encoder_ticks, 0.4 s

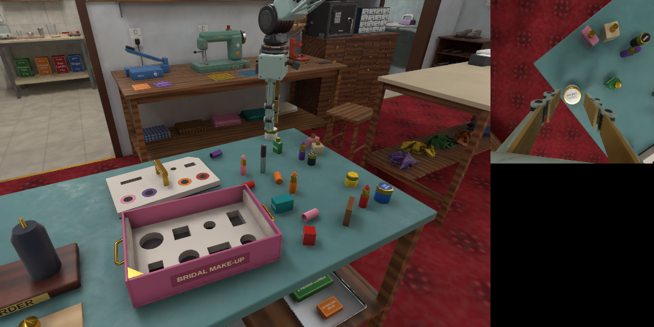R joints -10 73 48 0 59 -36, 1075 177 73, 0 0 -100, -71 70 0, 61. Torso joints 235. Camera 228 739 478, 76 -41 -50, -47 -88 0
1938,2874,2598,2047,2721,1644,61,235

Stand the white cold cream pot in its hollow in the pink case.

1938,2887,2595,2047,2710,1644,61,235
